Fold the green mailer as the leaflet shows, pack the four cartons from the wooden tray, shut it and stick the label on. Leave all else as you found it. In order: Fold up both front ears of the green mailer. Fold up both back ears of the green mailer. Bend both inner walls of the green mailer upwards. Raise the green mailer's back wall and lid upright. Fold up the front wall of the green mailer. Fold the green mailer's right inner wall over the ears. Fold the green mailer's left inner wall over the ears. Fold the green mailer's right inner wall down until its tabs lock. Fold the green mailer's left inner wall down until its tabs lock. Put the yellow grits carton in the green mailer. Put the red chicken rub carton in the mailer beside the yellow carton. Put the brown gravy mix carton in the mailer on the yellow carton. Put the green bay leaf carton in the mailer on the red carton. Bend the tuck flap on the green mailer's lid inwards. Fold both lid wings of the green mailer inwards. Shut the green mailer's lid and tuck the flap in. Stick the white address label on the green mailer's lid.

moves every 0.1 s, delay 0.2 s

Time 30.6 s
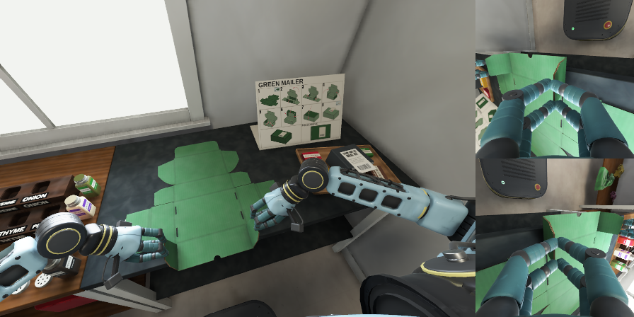C547 R516632311447583484420444477000t518499630i519509631m481509631r481497629e610579282 L445633291554583514420556477000t518500629i519489631m481495630r481507631e377578218 E485547

Rt500510496i500484493m500484492r500512494 Lt500491496i500518492m500513493r500485492
Rt500511495i500483492m500483491r500513493 Lt500490495i500518491m500514492r500483491
R499500499t500512494i500482491m500482490r500514492 Lt500489494i500519490m500515491r500482490
Rt500507496i500489495m500489494r500507496 Lt500494497i500512495m500508496r500489495
R493498498500501501500t500501499i500497499m500497498r500499500 L506498502t500500499i500504498m500500499r500497498
R485496496500502502500 L514496504501499498500
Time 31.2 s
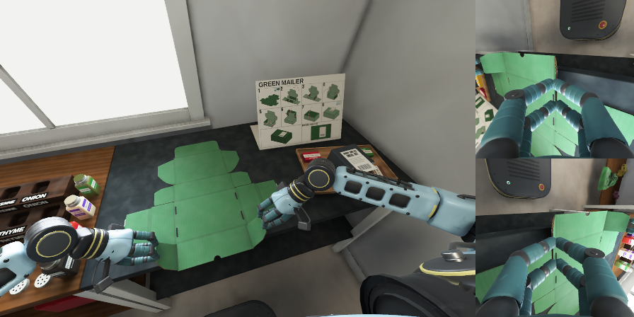C547 R520634312447583484420445477000t519496631i519507630m481507631r481496629e612576280 L441634290554583515420556478000t518503630i519492631m481496629r481507631e376575215 E485547

R477495493t500502499i500496498m500495498r500502499 L522495507i500504498m500501499r500498498
R472496492500501502500t500511493i500482489m500481489r500517490 L528496508t500494497i500513494m500510495r500489494
R466500491t500513492i500476485m500477485r500522486 L533499510t500487493i500525485m500522487r500477486
R462504490t500511493i500477485m500478486r500520487 L538503511t500487493i500527484m500523486r500476485
R460509489t500504498i500486492m500488493r500511494 L540508512i500528483m500523486r500475485
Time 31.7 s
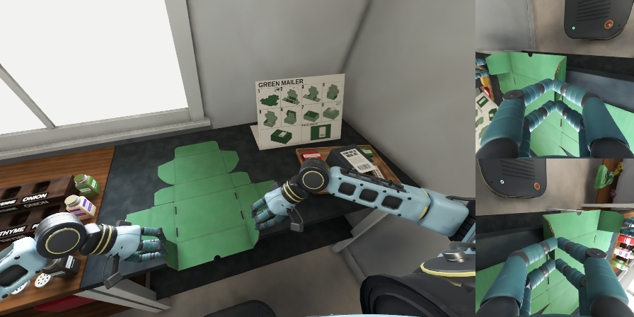C547 R513632310445582485421443478000t519499628i519509630m481506630r481495629e610579282 L447632292555582515421557478000t519501628i519491631m481495629r481506630e377578218 E485547

R460514489t500496502i500495498m500498499r500501499 L540514512r500476485
R463521490t500494502i500498499m500501499r500498500 L537521511t500492497i500523488m500518491r500481490
R468528492t500491504i500503501m500502501r500496502 L532527509t500492497m500517491r500482490
R476529493i500503501 L525529506t500490495i500523487m500518490r500480489
R483528493i500502502 L518528502t500488494i500525487m500520489r500479488
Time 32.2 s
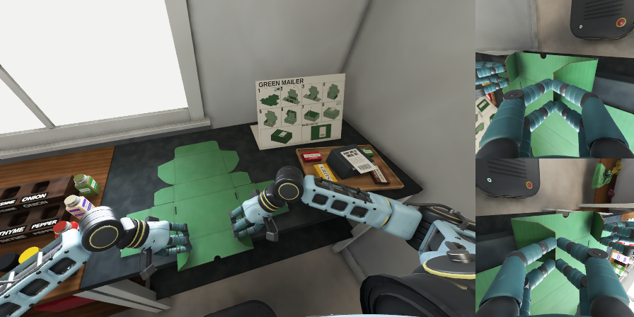C547 R498636306445582484421443478000t519495629i519510630m481507630r481493629e600591285 L463636296555582515421557477000t519501629i519491631m481495629r481506630e384591227 E485547

R491521495t500500501i500500501m500499501r500500501 L511522500t500487493i500526486m500521488r500478487
Ri500498500r500502500 Lt500486493i500527485m500522487r500477486
R502497500t500502500i500496500m500497500r500503500 L498496499t500486492i500528483m500523486r500475485
R508481501t500497500i500496500r500497500 L492480497t500485491i500529482m500524485r500474484
R515467503i500496500r500497500 L484467495t500484491i500530481m500525484
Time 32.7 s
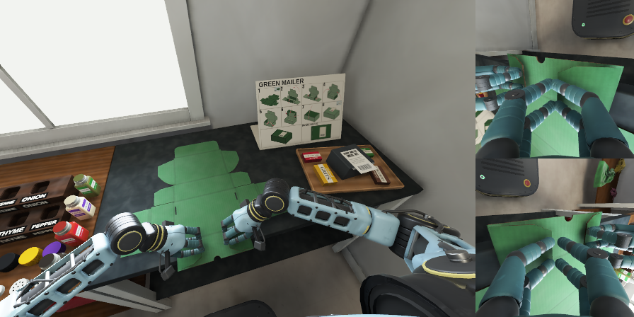C547 R492645304445582485421443478002t519493631i519511631m481508631r481493631e594598285 L469645298555582516421557477000t519501629i519491631m481496629r481506630e390597230 E485547

R522460505t500501500i500498499m500497499r500502499 L479460493t500488493i500525485m500520488r500479487
R529460510t500512495i500484491m500483491r500518491 L470460494t500495497i500515492m500511494r500488494
R535464517t500521489i500472481m500472480r500531481 L461464496t500501500i500505497m500500499r500498499
R531473517t500523485i500468475m500467474r500535475 L465473499t500502500i500504498r500499499
Ri500468476 L477484500i500504498m500500499
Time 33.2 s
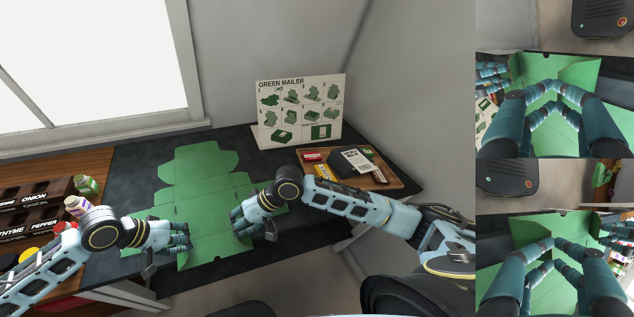C547 R500632307445582485421443478000t519494630i519505630m481504630r481493630e600591285 L461632296555582516421557477000t519502629i519491631m481495629r481506630e385591227 E485547

R509493505t499521487 Li500504498
hold
Rt500520487i500470477m500469475r500532476
Rt500514492i500478485m500477484r500524484 Lm500502500
Rt500507496i500487492m500485491r500515491
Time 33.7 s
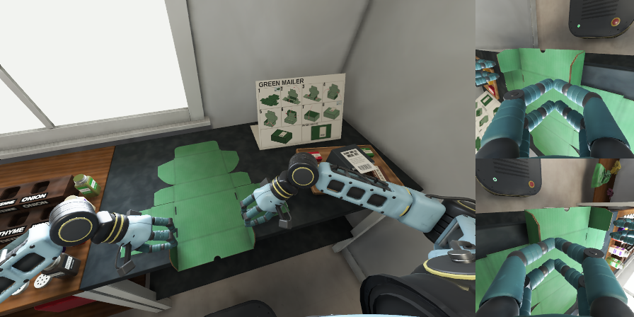C547 R506627310445582485421443478000t518495629i519505629m481504630r481494630e605585285 L453627296555582516421557477000t519504629i519491631m481493629r481507630e380584224 E485547

Rt500501499i500496497m500495496r500505497
Rt500497500i500502500m500501499r500499499 L500500499r500497499
Ri500502500 L499501499m500503499
hold
Rt500505498i500492496m500490495r500510496
Rt500515492i500478486m500477485r500523486
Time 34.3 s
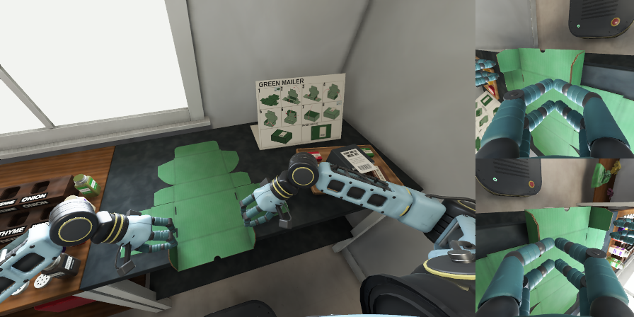C547 R506627310445582485421443478000t519492629i519508629m481507630r481492629e605584285 L453627296555582516421557477000t519504629i519491631m481493630r481507630e380584224 E485547

Rt500521487i500470478m500470477r500530477
Rt500513492i500479486m500478485r500521485
Rt500506497i500489494m500487493r500512493
Rt500499500i500498499m500497498r500502498
Rt500496502i500504502m500503501r500497501
hold
Ri500503501
Rt500510495i500486492m500486492r500514492 Lm500503499
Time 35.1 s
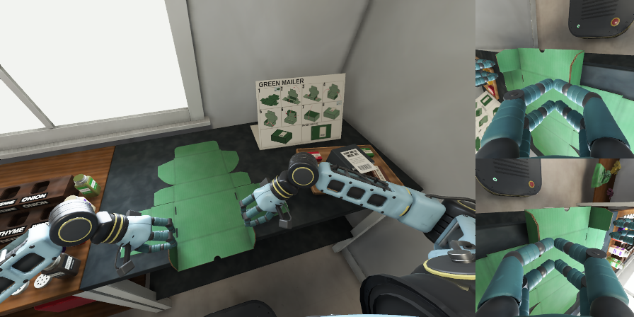C547 R506627310445582485421443478000t519492629i519507629m481507629r481492629e605584285 L453627296555582516421557477000t519504629i519491631m481494630r481507630e380584223 E485547

R500500500t500519489i500473482m500473481r500527482 L500499500r500496499
R503502515t500521487i500471478m500470477r500530478 L490501511
R507504534t500515492i500478485m500477484r500523485 L476504525
R511506551t500508496i500487492m500485491r500515492 L464506537
R513507559t500502499i500496498m500494497r500505497 L459508543t500499500
R513507561t500496502i500505502m500504502r500496502 L457507545
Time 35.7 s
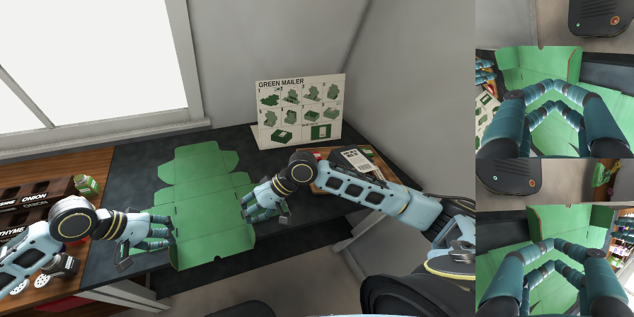C547 R507628315445582485421443478000t519494628i519504627m481505627r481495627e604585286 L450628299555582516421557478000t519504629i519491631m481493630r481507630e380584225 E485547

R513507561t500496502i500505502 L457507545
R512510560 L458510545
R510514559t500506497i500491496m500490495r500510495 L461514545
R507520558t500517491i500476486m500476485r500524485 L463520546
R505525557t500522487i500469478m500469477r500530478 L466525546
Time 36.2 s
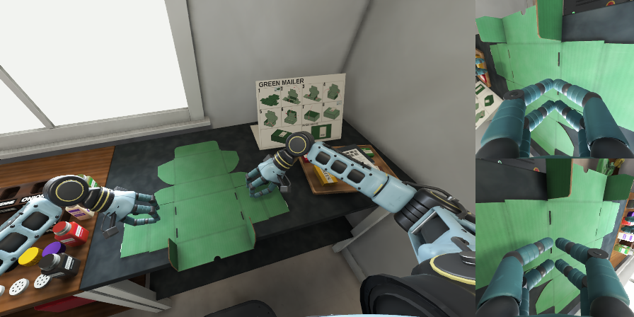C547 R512631341444582484421442478002t519490630i519509629m481508629r481491629e593588294 L432632318556582515421558478000t519504630i519491631m481493630r481507630e385588237 E485547

R503529551t500515491i500477485m500476483r500523484 L471529542i500504498
R502530544t500509496i500486492m500485491r500515492 L476531536
R501531529t500502499i500495497m500494497r500506497 L484531524
R500531515t500496502i500505502m500504502r500496502 L492530513
R497524504 L500523505
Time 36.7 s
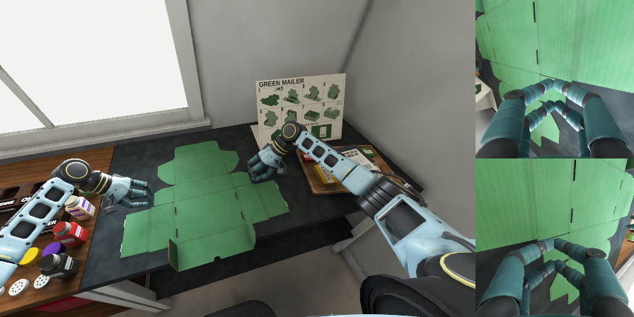C547 R514641361444581484422442478000t519494628i519505627m481505628r481494627e581590302 L420641334556581515422558478000t519504630i519491631m481493630r481507630e392589249 E485547

R494514498m500503501r500497501 L506514502
R491505496t500506497i500491496m500490495r500510495 L510506502
R489503496t500515492i500476486m500476485r500523486 L512503502
R490498497t500520488i500469478m500469477r500530478 L511498502t500492496i500515493m500515493r500489494
R493491498i500472480m500471479r500529480 L509492502t500483491i500528483m500528483r500476485
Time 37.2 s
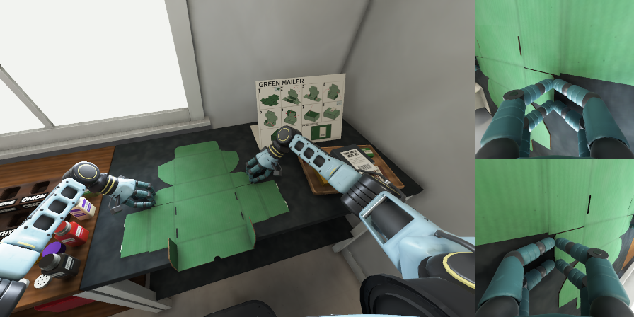C547 R513649365445582485421442478000t519493628i519508629m481507629r481493628e574591304 L419649338555582516421558478000t519504629i519491631m481492630r481505629e396591255 E485547

R492484497t499516492i500477485m500475484r500524485 L509486502t500477487i500533477m500533477r500470479
R490479496t499513495i500482490m500480489r500520490 L510480502t500479489i500526482m500527482r500474483
R488475495t500510497i500487494m500485493r500515494 L513476501t500483492i500521488m500521488r500479488e496493501
R486474495t500507499i500493498m500491497r500510497 L515475502t500486495i500515492m500515492r500485492
R483475494t500505500i500498500m500496499r500506499 L518476503t500490497i500509496m500509496r500490496
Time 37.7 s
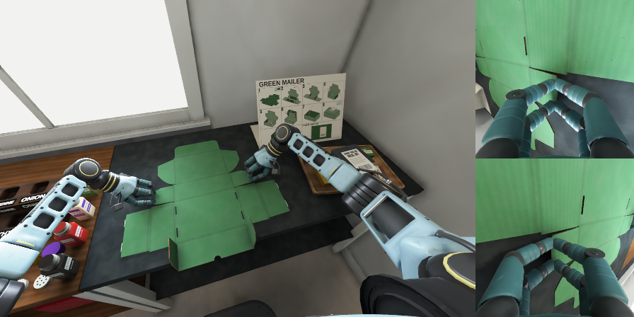C547 R511645364446583485420444478000t519493629i519503627m481504628r481494628e575590304 L420645339554583515421556477000t519505630i519495630m481495630r481505630e396590254 E485547

R481477493t500505499r500507498 L521477504t500492498i500506497m500506497r500494498
R477480492t500506498i500496498m500493497r500508497e496495505 L524480505t500493498i500508497m500507497
R474484492t500507497i500494497m500491496r500510496 L527484506t500493497i500510495m500509496r500491496
R471489491t500507498i500492496m500489495r500510496 L530489507t500493497i500512494m500510495r500490495
R469494490t500507498i500490496m500488495r500511496 L532494508t500493497i500514494m500512495r500489495
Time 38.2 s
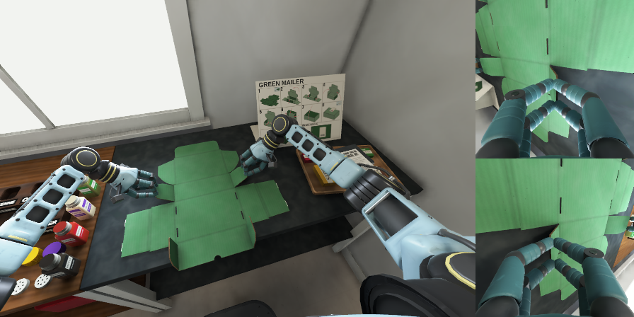C547 R506635363446583485421444477000t519493630i519505630m481506630r481494630e575588306 L425635340554582515421557478000t518503630i519492631m481494630r481506630e394588255 E485547

R466500489t500507498i500489495m500486494r500512495 L535500509t500493497i500516493m500513494r500488494
R461505488t500507497i500487493m500485492r500512494 L538505510t500495498i500515493m500512494r500489495
R460512488t500507497i500485492m500483491r500513493 L540511510t500502501i500507497m500503498r500498499
R460517488t500507497i500483491m500481490r500513493 L540516510i500507497
R464525489t500507497i500482491m500480489r500514493 L537524509t500497498i500517492m500513493r500488494
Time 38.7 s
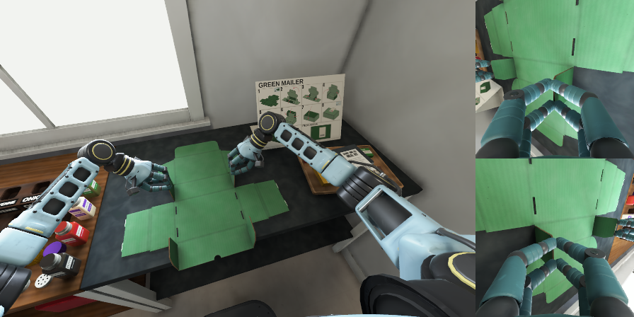C547 R494631360445582485421443478000t519497629i519508630m481507631r481497629e570588308 L437632344555582516421557478000t518499628i519489632m481494631r481505630e398588260 E485547

R470530491t500508496i500481490m500478488r500515492 L532530508t500494496i500523488m500518490r500482490
R477530492t500510495i500480490m500478488r500517491 L524529506t500492496i500518491m500515492r500485492
R485527493t500511494i500480489m500477487r500518489 L517527502t500491495i500519490m500516491r500484491
R491520495t500512494i500479488m500476486r500519489 L510520500t500490495i500520490m500518491r500483491
R496511497t500513493i500478487m500475485r500520488 L505511499t500489494i500522488m500519489r500482490
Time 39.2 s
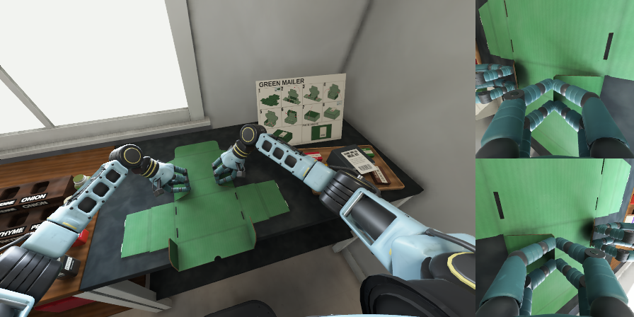C547 R480641355445582484421443478000t519496629i519507630m481507631r481496629e561591306 L451641347555582515421557477000t518502629i519491631m481494630r481505630e407591263 E485547

R503495500i500476486m500474484r500521487 L498494498t500488494i500523488m500520489r500481489
R509478501t500514492i500475485m500473483r500522486 L492478497t500487493i500524486m500521487r500480488
R516465503t500510495i500482490m500479488r500517490 L484465494m500522487r500479488
R523459505t500503498i500491495m500489494r500507496 L478459492t500492495i500518490m500516491r500485491
R532460503t500498500i500499499m500497498r500499499 L471460486t500498499i500508496m500506497r500495497e473486488
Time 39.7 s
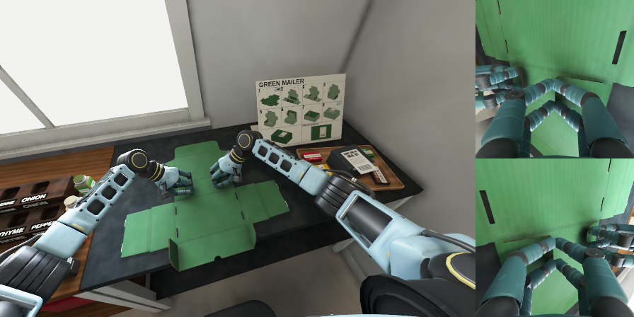C547 R479643355445582485421443478000t519496629i519506630m481506631r481496629e560592305 L453644348555582516421557477000t518502629i519492631m481494630r481505630e408592264 E485547

R540464501t500498500i500500499 L465465480500500500500t500502500i500503498m500501499r500500499
R534475499m500497498 L471475482m500500499
R522486498 L482485487i500503498m500501499r500499499
Rt500507496i500488494m500487493r500511494
Rt500516491i500475485m500474483r500524485 Li500503499
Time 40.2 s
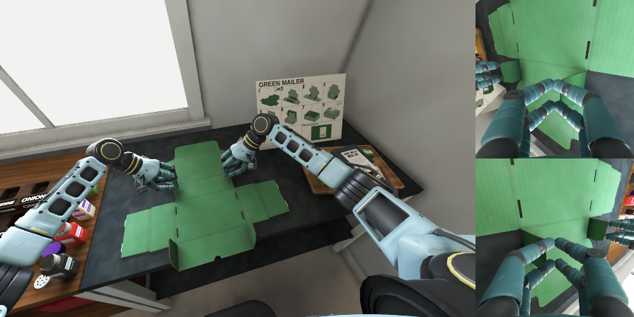C547 R491629356445582486421443478000t519493630i519507630m481507631r481494629e571589306 L442629343555582516421557477000t518505630i519491631m481493630r481507630e397588258 E485547

R501499500t500520488i500471479m500469477r500529479
Rt500513493i500480487m500478485r500521487 Lt500502501i500500501m500500501r500501501
Rt500506497i500489493m500487492r500511493 Li500501501r500501502
Rt500499500i500499499m500497498r500501499
R511500494500500498500t500497501i500501500m500500499r500498500 L494500490500500501500t500517501i500486500m500485501r500515501
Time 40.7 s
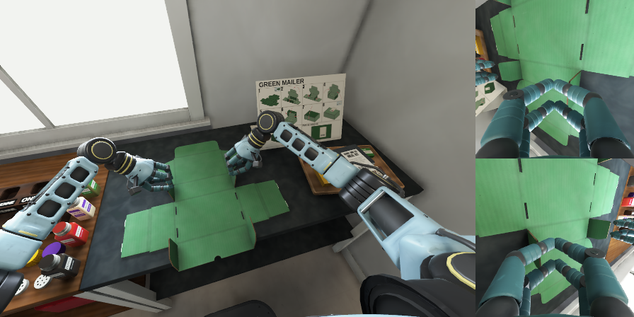C547 R493627356445582485421443478000t519495628i519505629m481505629r481495628e573588306 L440628341555582516421557477000t518506630i519491631m481492630r481508630e396587257 E485547

R530500486501500496500t500487502i500511502m500511501r500488502e527496492 L482500473499500504500t500524501i500478500m500477500r500522500
R548500478502500493500t500478502i500522502m500523502r500477502 L471500457498500507500m500480500
R559499473503500492500t500478501i500524502m500525502r500476502 L464499446498500509500i500489499
R563502473502499491500i500516501m500517501r500484501 L461502444497500509500
R565508477502499491500t500495500m500508500 L457508447497500509500t501500500m500499500
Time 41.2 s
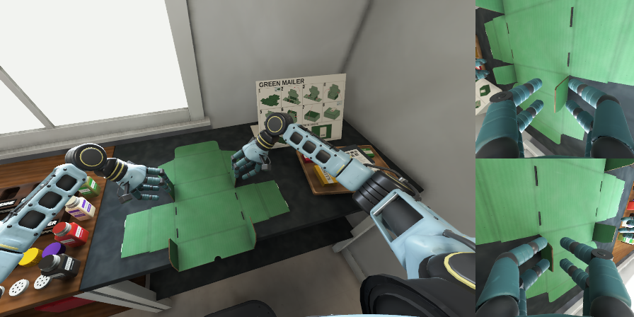C547 R503628352449585486418447477026t519477631i519520631m481520631r481480630e580588303 L434628333551585515419553477040t518529631i519472632m481473631r481527631e392587251 E485547

R565515483502499491500i500502500m500502500r500498500 L454514452497501508500t500499500
R565520487502500491500t500501500 L451520456497501508500i500501500r500499500
R557525491501500492500m500499500r500501500 L456525463497501507500r500499500
R541532494t500501500 L468532473
R524530497i500499500 L481531485498500503500
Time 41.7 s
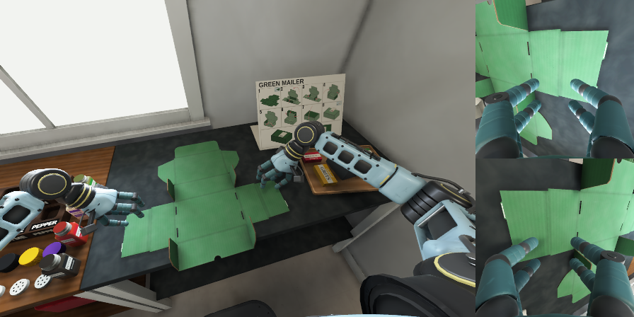C547 R529633345459591490413458475045t519469631i519530631m481531631r481469631e599583293 L416633314541590513413543475043t518530631i519470631m481471631r481530631e381582233 E485547

R512522499t500501500m500499500r500501500 L490522493499500502500
hold
Rt500501500i500499500m500499500r500501500
Rr500501500
hold
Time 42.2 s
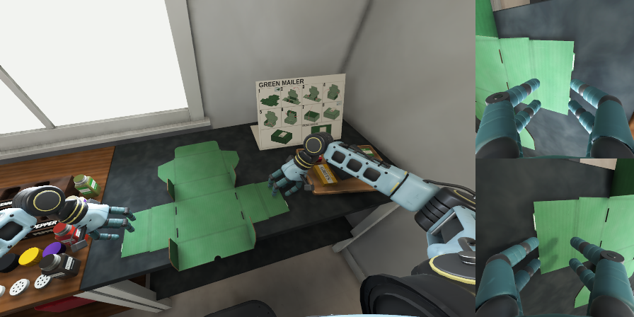C547 R537642345462592489412460475044t519470631i519530631m481530631r481470631e603582289 L409642308538592511412539475042t518529631i519471631m481471631r481529631e379581227 E485547

R500500499 L501500499
R500505499 L501505499
R499511499 L501511499
R499516499 L501516498
R498517498 L502516499
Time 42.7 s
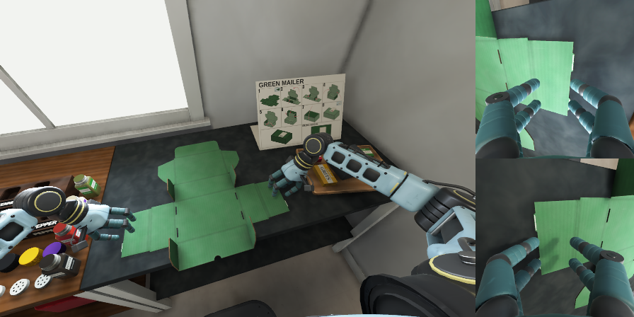C547 R537642345462592489411461475043t519471631i519529631m481530631r481470631e603583289 L409643308537592511411539475042t518529631i519471631m481471631r481529631e379581227 E485547

R495512497 L505512500
R492506496 L508506501
R490502496 L511503502
R490497497t500499501 L511499502
R492491498 L509492502r500501500
